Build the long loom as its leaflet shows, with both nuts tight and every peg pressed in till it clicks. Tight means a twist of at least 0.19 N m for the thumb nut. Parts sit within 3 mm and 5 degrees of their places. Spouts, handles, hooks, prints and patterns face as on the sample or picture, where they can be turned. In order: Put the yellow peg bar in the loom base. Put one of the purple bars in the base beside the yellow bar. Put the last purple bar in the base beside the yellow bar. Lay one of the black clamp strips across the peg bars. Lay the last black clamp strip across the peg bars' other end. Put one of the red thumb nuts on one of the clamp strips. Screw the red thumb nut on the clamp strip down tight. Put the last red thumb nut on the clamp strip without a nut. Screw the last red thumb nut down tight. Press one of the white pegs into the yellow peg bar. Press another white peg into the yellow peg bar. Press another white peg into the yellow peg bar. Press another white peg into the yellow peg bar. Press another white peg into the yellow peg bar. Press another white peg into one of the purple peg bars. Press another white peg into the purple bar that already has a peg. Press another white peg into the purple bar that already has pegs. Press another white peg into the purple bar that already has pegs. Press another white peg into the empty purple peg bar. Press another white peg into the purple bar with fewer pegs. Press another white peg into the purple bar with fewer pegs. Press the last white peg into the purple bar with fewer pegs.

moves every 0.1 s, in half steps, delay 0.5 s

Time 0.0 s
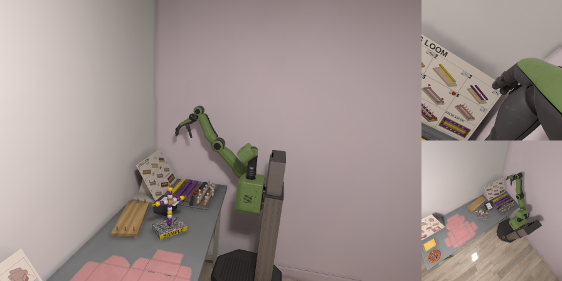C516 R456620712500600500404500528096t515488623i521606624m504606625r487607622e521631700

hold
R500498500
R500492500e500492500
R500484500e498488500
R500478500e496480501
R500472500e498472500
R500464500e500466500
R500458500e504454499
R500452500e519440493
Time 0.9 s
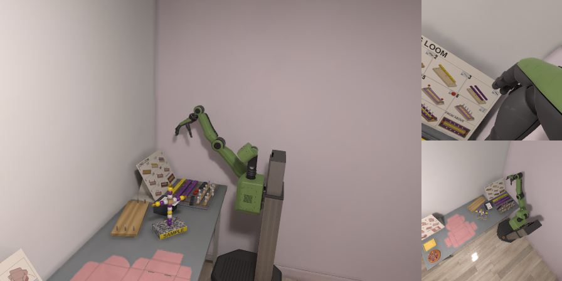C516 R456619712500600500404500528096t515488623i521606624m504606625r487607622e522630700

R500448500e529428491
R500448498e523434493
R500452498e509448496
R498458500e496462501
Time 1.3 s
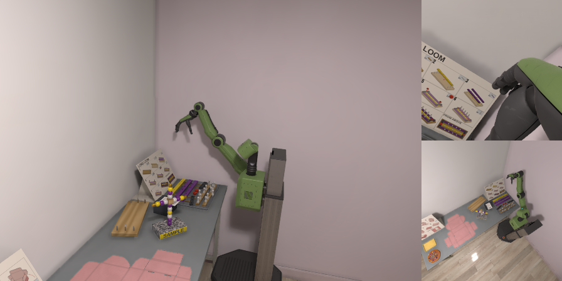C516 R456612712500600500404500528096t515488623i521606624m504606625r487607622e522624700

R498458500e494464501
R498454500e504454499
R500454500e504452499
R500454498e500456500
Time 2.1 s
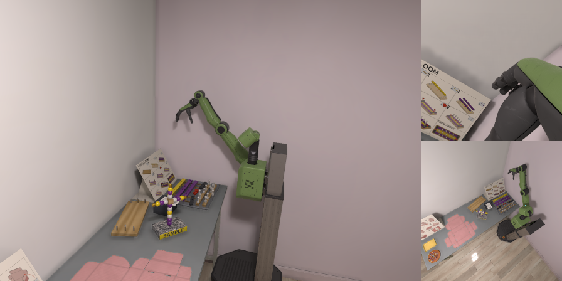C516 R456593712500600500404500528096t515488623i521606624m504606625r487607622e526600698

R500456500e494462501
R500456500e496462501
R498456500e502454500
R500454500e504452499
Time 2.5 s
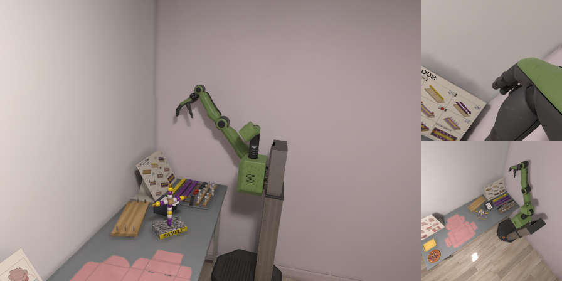C516 R456582712500600500404500528096t515488623i521606624m504606625r487607622e526590698

R500454498e502456500
R500454498e500458500
R498456500e496460501
R500454500e504454499
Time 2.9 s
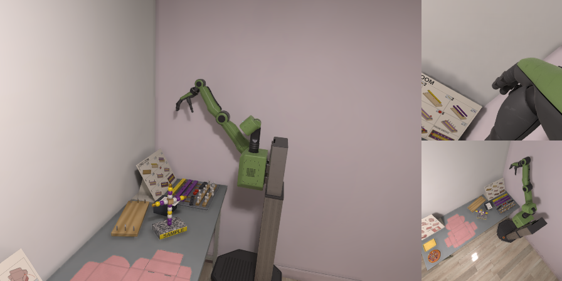C516 R456572712500600500404500528096t515488623i521606624m504606625r487607622e526580698

R500456500e500458500
R500454500e500458500
R500456500e500458500
R500456500e498460500
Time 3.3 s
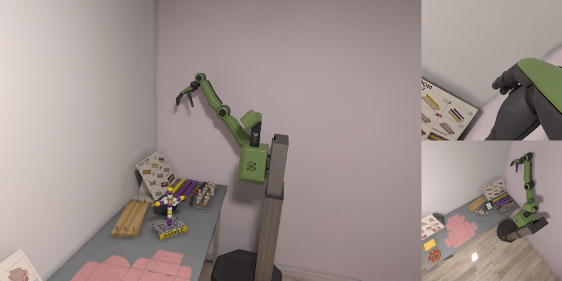C516 R456562712500600500404500528096t515488623i521606624m504606625r487607622e526570698

R500456500e498460500
R500456500e502456500
R500456500e500458500
R500458498e492464502
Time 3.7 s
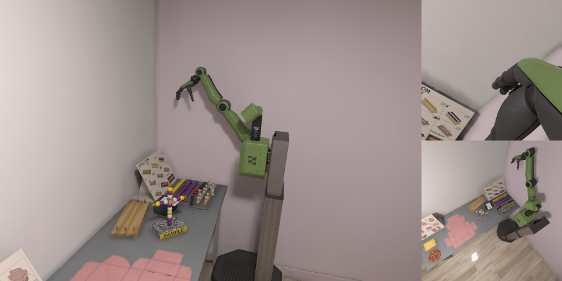C516 R456552712500600500404500528096t515488623i521606624m504606625r487607622e526560698

R500462498e481478505
R498470500e471490509
R498478500e481490507
R500484500e496486501
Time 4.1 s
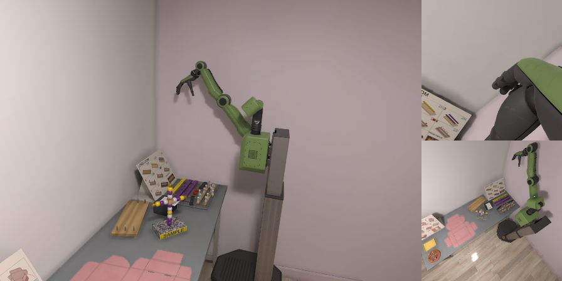C516 R456542712500600500404500528096t515488623i521606624m504606625r487607622e526551698

R502490500e502488500
hold
hold
hold
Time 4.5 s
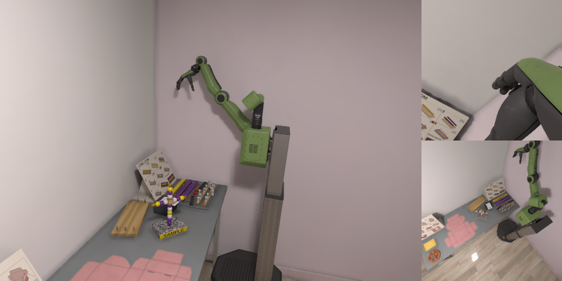C516 R456534712500600500404500528096t515488623i521606624m504606625r487607622e522545700

hold
hold
B500500501
B500500505
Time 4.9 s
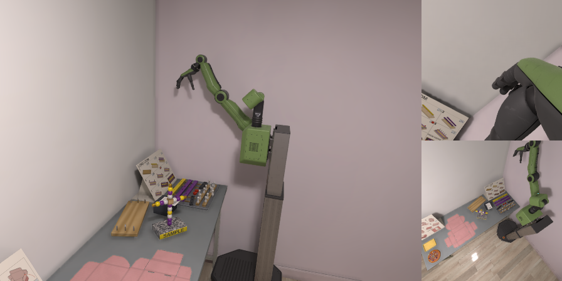C516 R456533712500600500404500528096t515488623i521606624m504606625r487607622e521543700

B500500511
B500500518
B500500524
R499500496 B500500530
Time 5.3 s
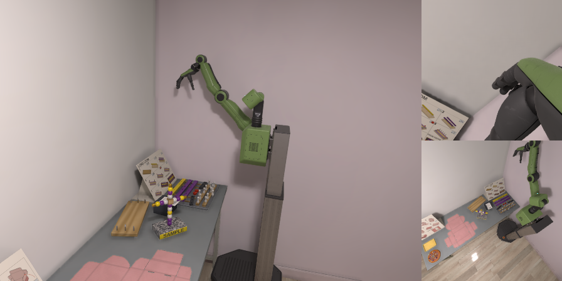C516 R456533712500600500404500528096t515488623i521606624m504606625r487607622e521543700

B500500535
B500500541
R500498498 B500500546
B500500551
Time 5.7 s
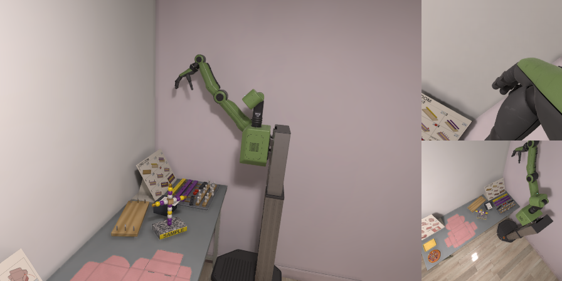C516 R454533707500600500403500524096t515488623i521606624m504606625r487607622e520543698

B500500556
R500500498 B500500560
B500500564
R500500498 B500500568
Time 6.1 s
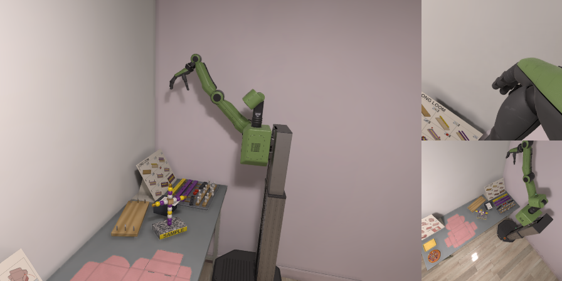C516 R447533691500600500401500513096t515488623i521606624m504606625r487607622e514544690

B500500572
B500500575
B500500577
R501500498 B500500579
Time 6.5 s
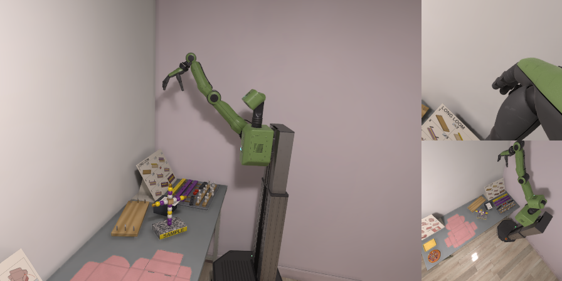C516 R440533665500600500400500495096t515488623i521606624m504606625r487607622e507543677

B500500581
B500500583
B500500584
B500500585
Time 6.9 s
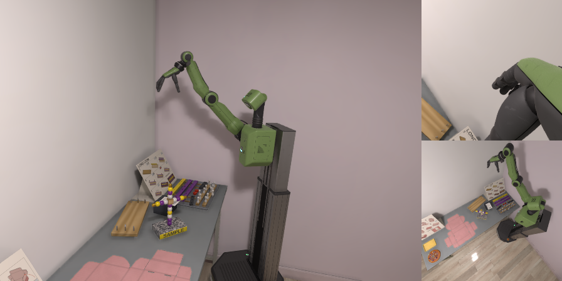C516 R438533631500600500404500473096t515488623i521606624m504606625r487607622e501543658

B500500585
B500500584
B500500583
B500500582
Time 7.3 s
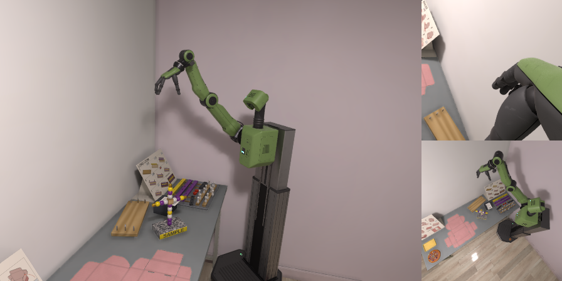C516 R445533594500600500413500450096t515488623i521606624m504606625r487607622e499543636

B500500580
B500500577
B500500575
B500500572
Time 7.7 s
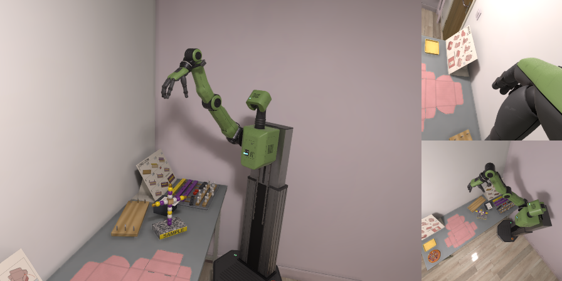C516 R462533559500600500429500429096t515488623i521606624m504606625r487607622e503543613

B500500568
B500500565
B500500560
B500500556
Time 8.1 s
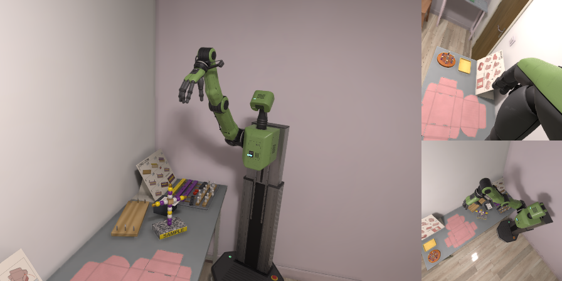C516 R485533531500600500448500414096t515488623i521606624m504606625r487607622e512543594

R499498502 B500500551
B500500546
B500500541
B500500535
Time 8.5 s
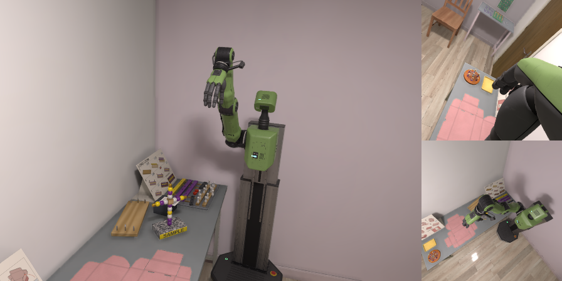C516 R510533512500600500467500406096t515488623i521606624m504606625r487607622e524543579

B500500529
R498500500 B500500523
B500500518
R496500502 B500500512
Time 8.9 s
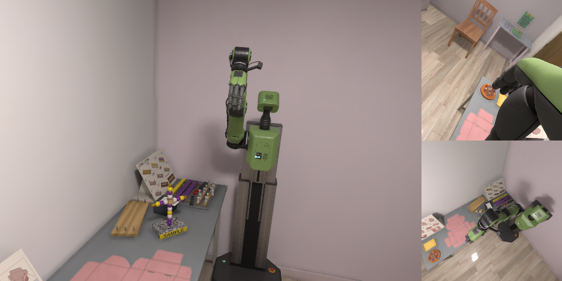C516 R530533502500600500482500402096t515488623i521606624m504606625r487607622e534543569

hold
B504500501
R500500500 B512500500
B523500499
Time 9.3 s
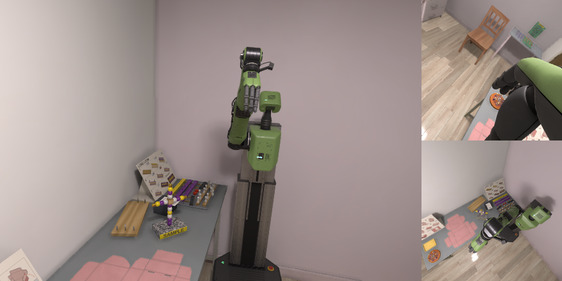C516 R542533498500600500490500400096t515488623i521606624m504606625r487607622e541543565

B534500499
B544500499
B552500499
B557500499
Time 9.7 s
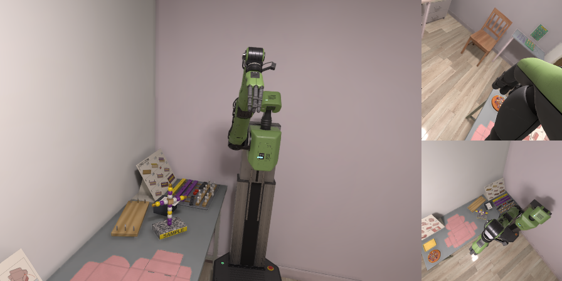C516 R544532497500600500492500400096t515488623i521606624m504606625r487607622e542543563

B562500499
B565500499
B566500499
B564500500
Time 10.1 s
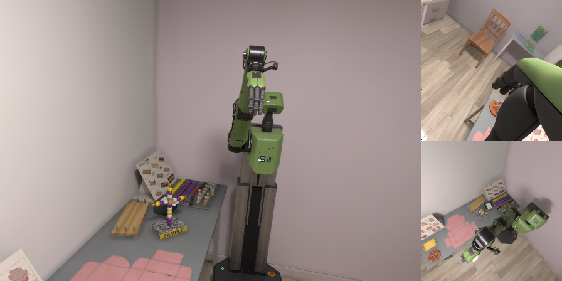C516 R542533480500600500492500400096t515488623i521606624m504606625r487607622e541543549

B561500500
B555500499
B549500499
B541500500
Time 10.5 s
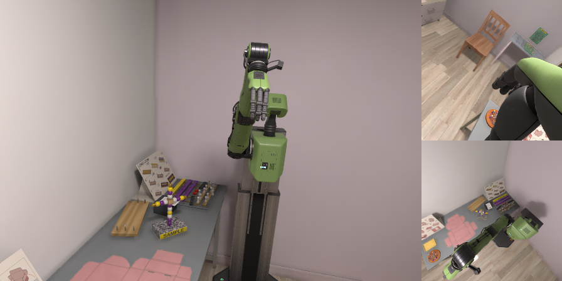C516 R539533453500600500491500400096t515488623i521606624m504606625r487607622e539543522

B532500500
B521500500
B510500500
B502500496
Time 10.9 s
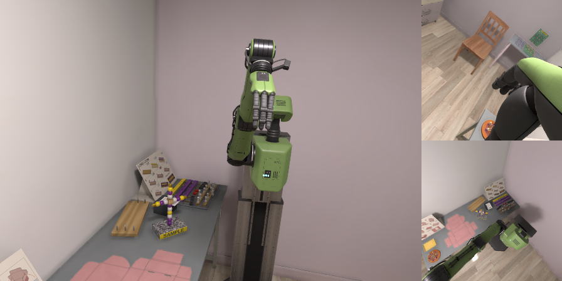C516 R537533426500600500491500400096t515488623i521606624m504606625r487607622e536543495

B501500488
B503500476
B506500465
R493504492 B508500455
